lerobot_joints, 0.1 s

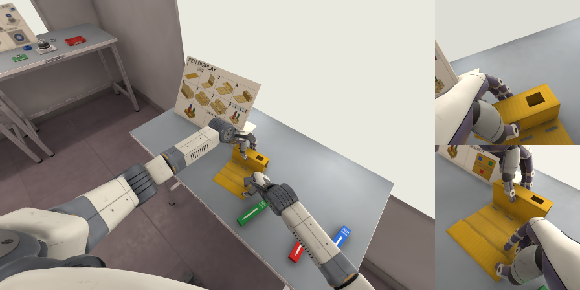R joints 19 16 -48 91 12 -50 59, 518 25 868, -2 46 -89, 100 1 -2, 14, tips 17 26 125, 15 65 125, 7 44 74, -10 41 66, -21 39 60. L joints 42 15 -45 64 46 -48 15, 663 45 911, -9 -30 -95, -95 30 -1, 41, tips 14 -18 124, 24 -73 125, 6 -74 125, -10 -43 56, -22 -42 51. Torso joints 850. Camera 124 23 1559, 63 19 -75, 29 -96 0
{"right_j1.pos": 18.7, "right_j2.pos": 15.6, "right_j3.pos": -47.5, "right_j4.pos": 91.0, "right_j5.pos": 12.3, "right_j6.pos": -50.3, "right_j7.pos": 58.9, "right_grip.pos": 14, "right_thumb_x.pos": 16.9, "right_thumb_y.pos": 25.8, "right_thumb_z.pos": 124.5, "right_index_x.pos": 15.2, "right_index_y.pos": 65.5, "right_index_z.pos": 125.2, "right_middle_x.pos": 6.6, "right_middle_y.pos": 43.9, "right_middle_z.pos": 74.1, "right_ring_x.pos": -9.5, "right_ring_y.pos": 40.6, "right_ring_z.pos": 65.7, "right_little_x.pos": -21.1, "right_little_y.pos": 39.0, "right_little_z.pos": 59.5, "left_j1.pos": 42.0, "left_j2.pos": 14.8, "left_j3.pos": -45.3, "left_j4.pos": 63.5, "left_j5.pos": 46.3, "left_j6.pos": -48.5, "left_j7.pos": 15.5, "left_grip.pos": 42, "left_thumb_x.pos": 14.0, "left_thumb_y.pos": -18.2, "left_thumb_z.pos": 124.3, "left_index_x.pos": 24.3, "left_index_y.pos": -73.3, "left_index_z.pos": 125.5, "left_middle_x.pos": 6.2, "left_middle_y.pos": -74.0, "left_middle_z.pos": 125.3, "left_ring_x.pos": -10.0, "left_ring_y.pos": -43.4, "left_ring_z.pos": 55.7, "left_little_x.pos": -22.0, "left_little_y.pos": -42.1, "left_little_z.pos": 50.5, "t1.pos": 849.7}

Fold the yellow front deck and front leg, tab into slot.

{"right_j1.pos": 18.6, "right_j2.pos": 15.8, "right_j3.pos": -47.6, "right_j4.pos": 90.7, "right_j5.pos": 12.5, "right_j6.pos": -49.2, "right_j7.pos": 58.6, "right_grip.pos": 4, "right_thumb_x.pos": 14.3, "right_thumb_y.pos": 35.2, "right_thumb_z.pos": 122.2, "right_index_x.pos": 14.9, "right_index_y.pos": 65.4, "right_index_z.pos": 125.3, "right_middle_x.pos": 6.6, "right_middle_y.pos": 43.8, "right_middle_z.pos": 73.6, "right_ring_x.pos": -9.5, "right_ring_y.pos": 40.6, "right_ring_z.pos": 65.3, "right_little_x.pos": -20.6, "right_little_y.pos": 39.0, "right_little_z.pos": 58.8, "left_j1.pos": 42.0, "left_j2.pos": 14.6, "left_j3.pos": -45.4, "left_j4.pos": 63.3, "left_j5.pos": 46.0, "left_j6.pos": -48.7, "left_j7.pos": 15.9, "left_grip.pos": 27, "left_thumb_x.pos": 19.9, "left_thumb_y.pos": -38.6, "left_thumb_z.pos": 120.2, "left_index_x.pos": 22.7, "left_index_y.pos": -62.8, "left_index_z.pos": 123.4, "left_middle_x.pos": 6.2, "left_middle_y.pos": -62.5, "left_middle_z.pos": 122.2, "left_ring_x.pos": -10.1, "left_ring_y.pos": -43.6, "left_ring_z.pos": 55.6, "left_little_x.pos": -21.7, "left_little_y.pos": -42.1, "left_little_z.pos": 50.5, "t1.pos": 849.4}
